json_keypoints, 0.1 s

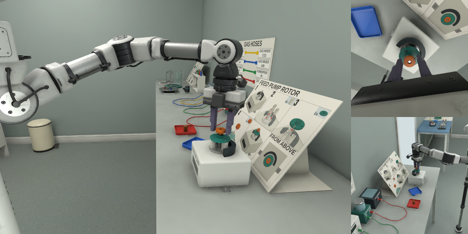R 579 -452 155, 0 1 -100, -14 -99 -1, 38. Camera 4 -609 382, 83 46 -31, 48 -88 1
{"arm": {"points": [579.1, -453.6, 275.2, 582.9, -423.3, 155.5, 574.9, -480.9, 154.8]}}

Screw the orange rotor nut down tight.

{"arm": {"points": [579.0, -452.5, 275.2, 569.1, -424.7, 155.3, 588.7, -479.4, 155.0]}}
